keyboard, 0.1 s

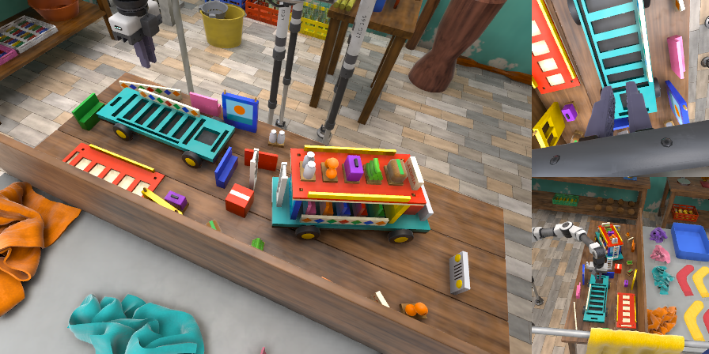R -263 452 653, 0 100 0, 39 0 92, 15. Base. Camera 721, 5 82 57, 100 -6 0

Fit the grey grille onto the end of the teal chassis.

B 25 8 -0.1
